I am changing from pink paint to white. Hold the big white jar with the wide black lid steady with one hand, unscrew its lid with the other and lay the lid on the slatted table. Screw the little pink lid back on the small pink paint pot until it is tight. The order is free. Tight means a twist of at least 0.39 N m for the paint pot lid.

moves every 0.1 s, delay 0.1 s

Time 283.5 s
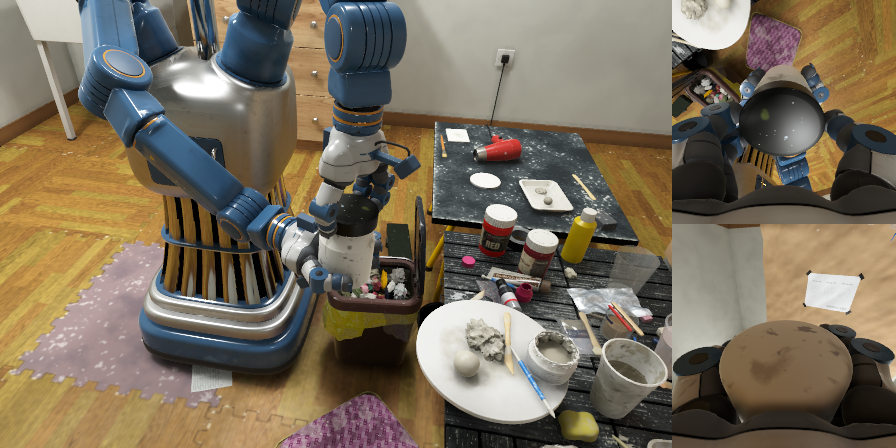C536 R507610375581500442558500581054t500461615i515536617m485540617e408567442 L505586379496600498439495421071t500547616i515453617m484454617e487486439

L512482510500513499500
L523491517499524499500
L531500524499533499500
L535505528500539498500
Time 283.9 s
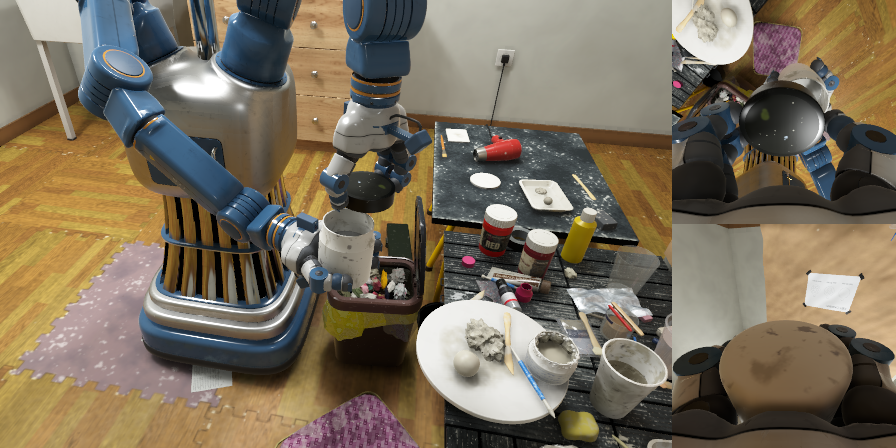C536 R507610375581500442558500581054t500461615i515536617m485540617e408567442 L512580384496600498421495439071t500547616i515453617m484454617e491482444

L536507530500542498500
L537507530500542498500
L536508530500541498500
L535511530500541499500
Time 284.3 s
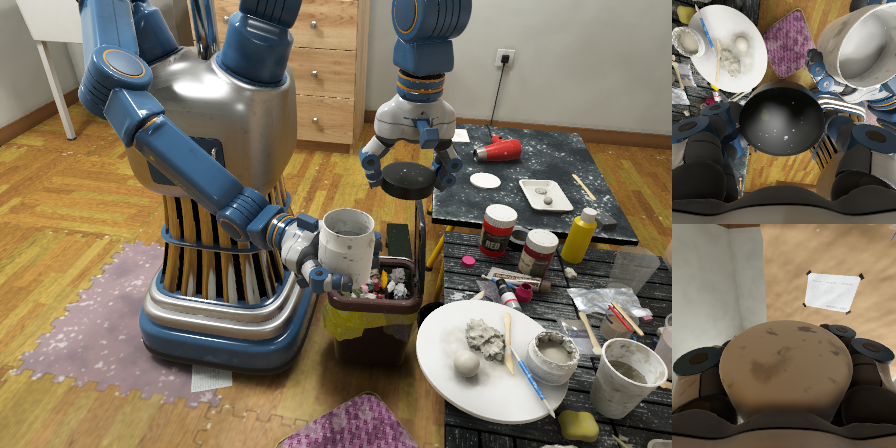C536 R507610375581500442558500581054t500461615i515536617m485540617e408567442 L528583396498600499400498497071t500547616i515453617m484454617e501481451

L533514530500540499500
L532516529500539499500
L530518530500539499500
L529521531500538499500
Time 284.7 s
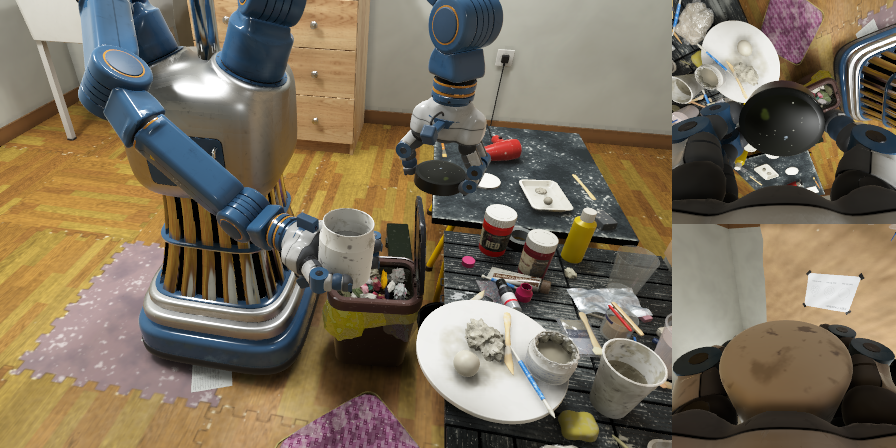C536 R507610375581500442558500581054t500461615i515536617m485540617e408567442 L543590409499600500416500555071t500547616i515453617m484454617e511482456

L528525530500537500500
L527528530500536500500
L525530531500535500500
L523532531500535500500
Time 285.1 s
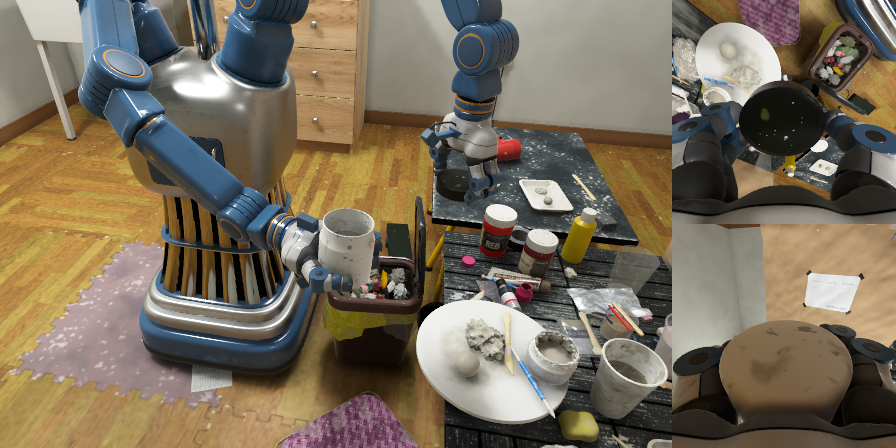C536 R507610375581500442558500581054t500461615i515536617m485540617e408567442 L556601422500600500458500591071t500547616i515453617m484454617e521487460

L523535531500535500500
L523536531500534499500
L522535530500533499500
L521535530500533500500
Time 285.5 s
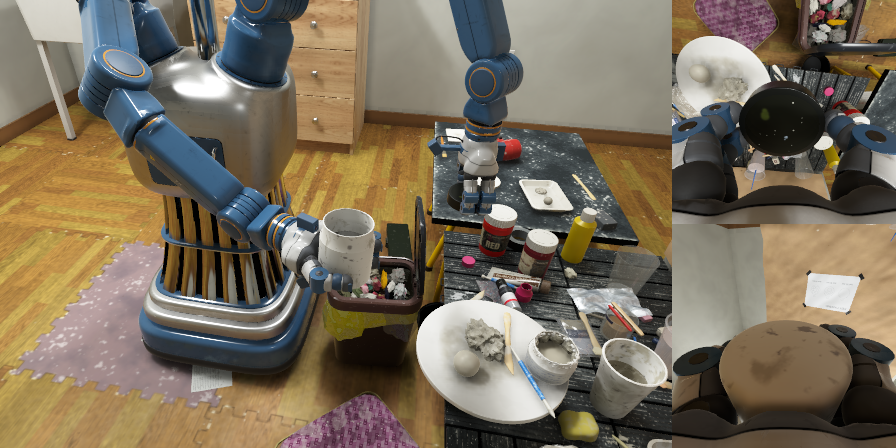C536 R507610375581500442558500581054t500461615i515536617m485540617e408567442 L566617436500600500509500600071t500547616i515453617m484454617e532497465

L520537528500531500500
L519539525500528500500
L515540520500523500500
L512543517500518500500
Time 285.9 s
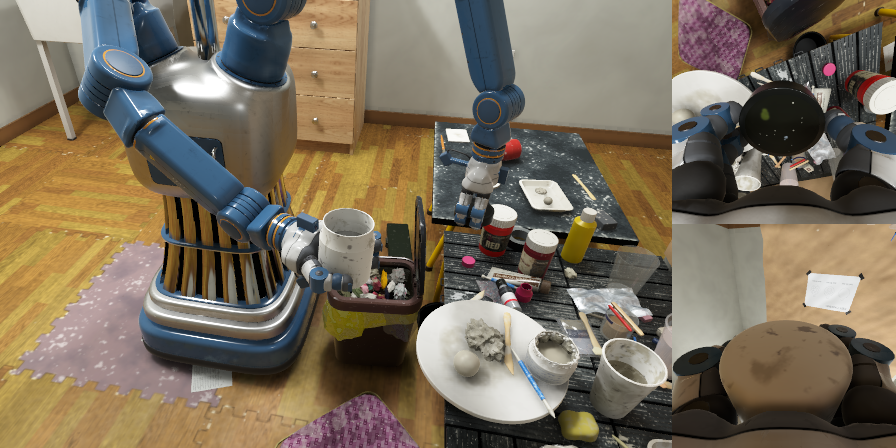C536 R507610375581500442558500581054t500461615i515536617m485540617e408567442 L575634447500600501552500586071t500547616i515453617m484454617e543511472

L508545512500513499500
L505547508499508499500
L502549504499504500500
L501550502500501500500
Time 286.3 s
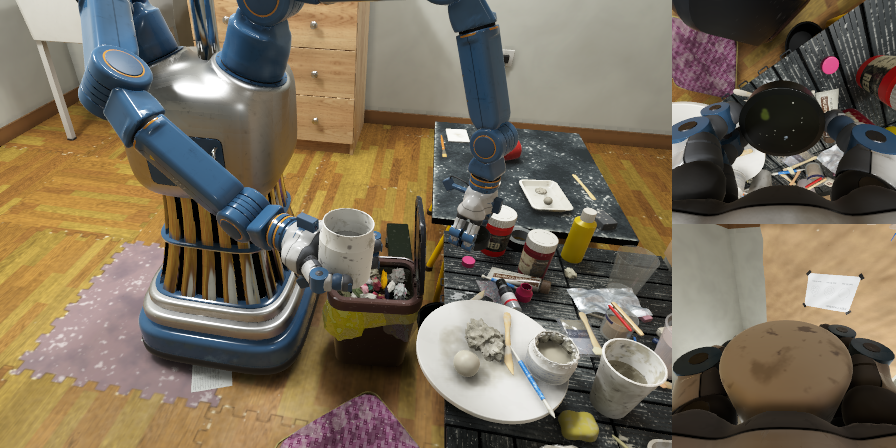C536 R507610375581500442558500581054t500461615i515536617m485540617e408567442 L578654452500600500566500575071t500547616i515453617m484454617e549529475

L500545500
L500538500
L500526500
L500516500
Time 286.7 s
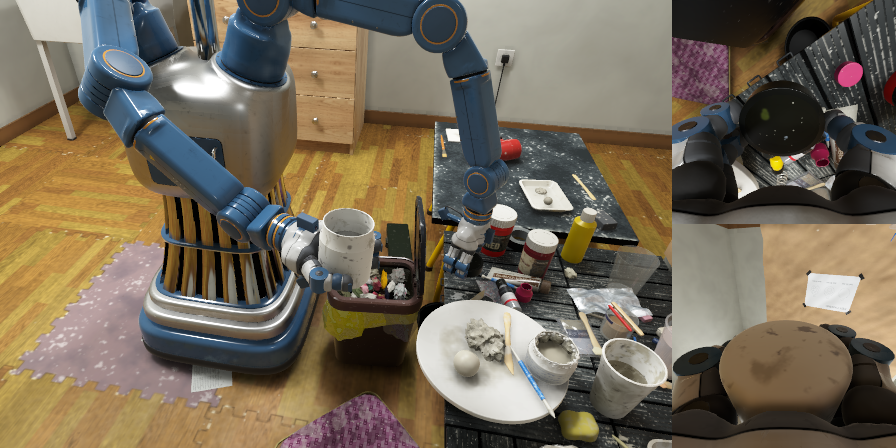C536 R507610375581500442558500581054t500461615i515536617m485540617e408567442 L578673452499600500566500575071t500547616i515453617m484454617e549549474

L500506500
L500501501
hold
hold
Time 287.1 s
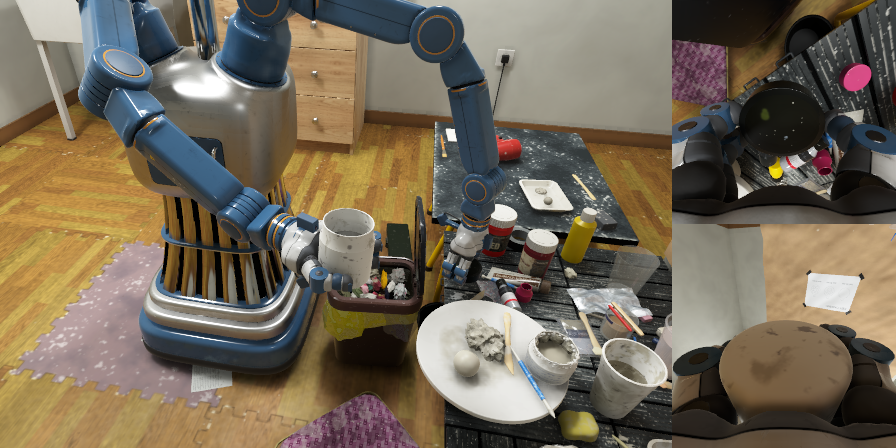C536 R507610375581500442558500581054t500461615i515536617m485540617e408567442 L578676452500600500566500575071t500547616i515453617m484454617e549554474

L500502500
L500506500
L500513500
L500518500
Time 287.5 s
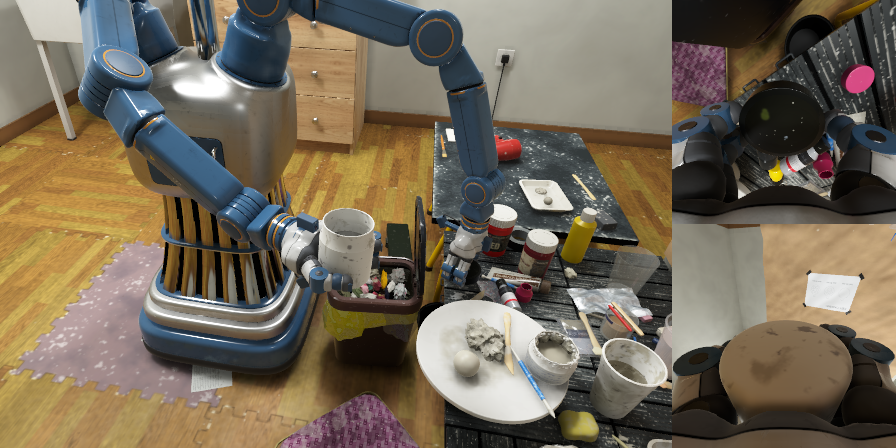C536 R507610375581500442558500581054t500461615i515536617m485540617e408567442 L578678452500600500566500575071t500547616i515453617m484454617e548555474

L499520501
L500519501499500501500
L500515501
L500510500
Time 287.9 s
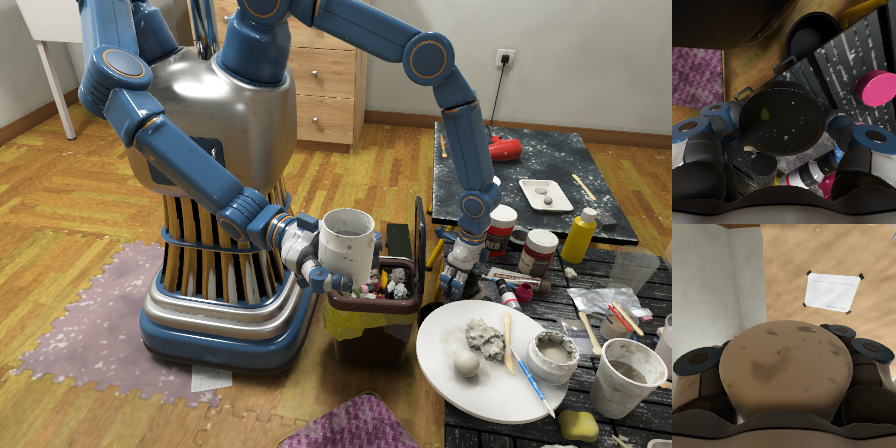C536 R507610375581500442558500581054t500461615i515536617m485540617e408567442 L578687452499600500566501575071t500547616i515453617m484454617e546565475

L500505499
L500502499
L500501500
hold
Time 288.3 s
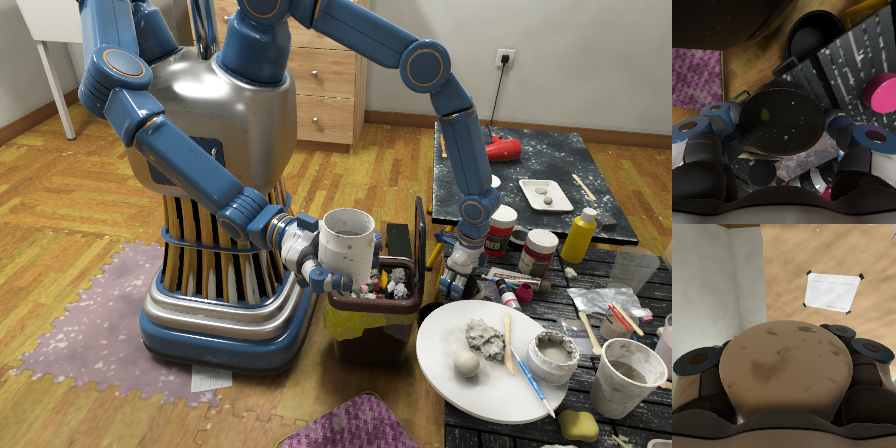C536 R507610375581500442558500581054t500461615i515536617m485540617e408567442 L578689452499600499566501575071t500547616i515453617m484454617e545569476

hold
Lt500487498i499511499m502511499
Lt500501500i500501500m500501500
Li500499500m500499500
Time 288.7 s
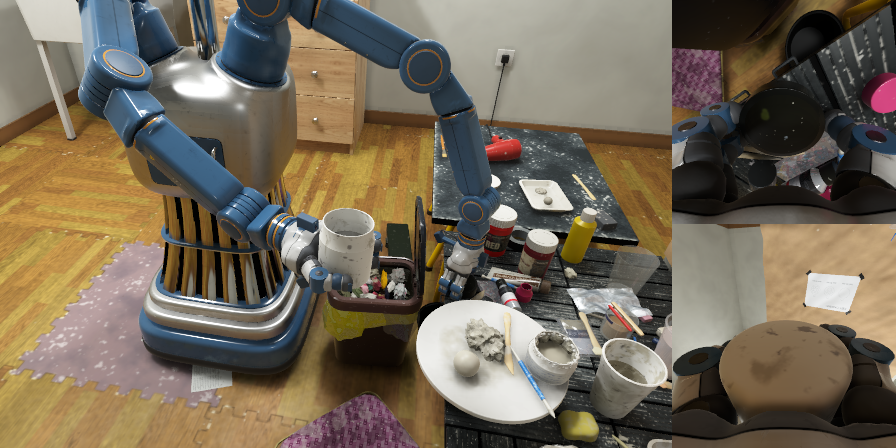C536 R507610375581500442558500581054t500461615i515536617m485540617e408567442 L578689452499600500566501575072t500548616i515453617m484453617e545569476

Lt500501500i500499500m500499500
Lt500501500i500498500m500498500
Lt500502500i500498500m500497500
Lt500505500i500495500m501495500
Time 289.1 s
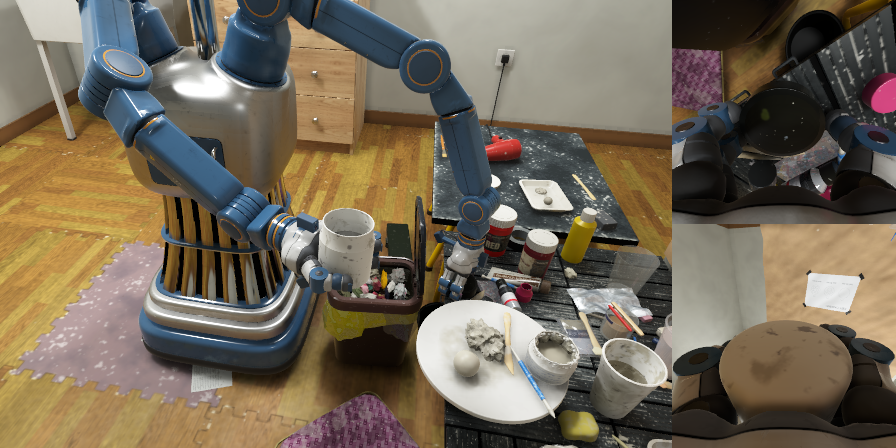C536 R507610375581500442558500581054t500461615i515536617m485540617e408567442 L578689452499600499566501575076t500550616i515451617m484451617e545569476

Lt500505500
Lt500505500i500498500m501498500
Lt500501500m500499500
L500495500
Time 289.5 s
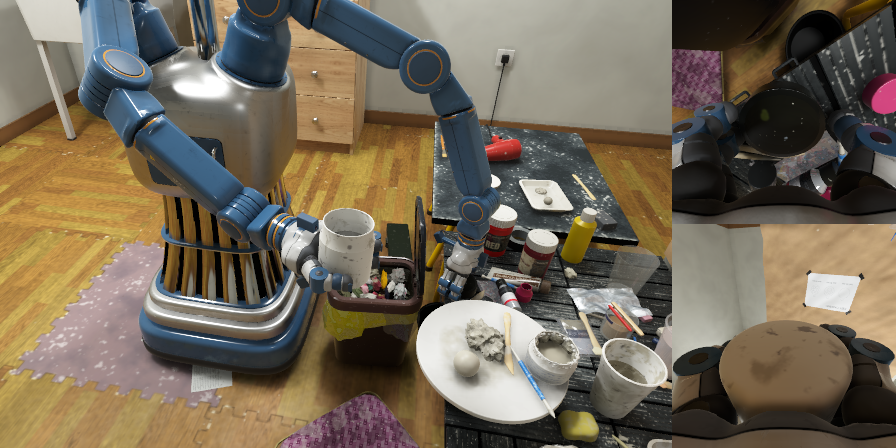C536 R507610375581500442558500581054t500461615i515536617m485540617e408567442 L578689452499600499566501575085t500555616i515448617m485448617e545569476

Rt500522493i498479492m499489498 L500488500
L501476500
L500462500
L500451500
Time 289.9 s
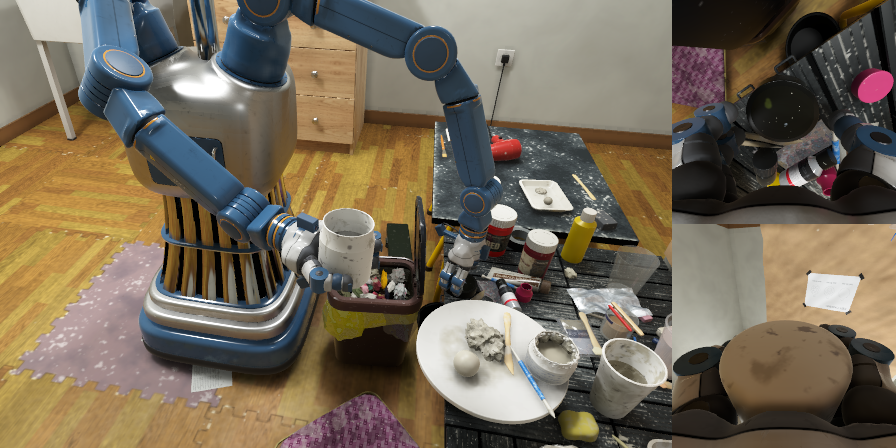C536 R507610375581500442558500581054t500461615i515536617m485540617e408567442 L578682452499600499566501575084t500554616i515448617m485448617e547562475

L500447500
L500446500
L500446501
L499447499500499500500
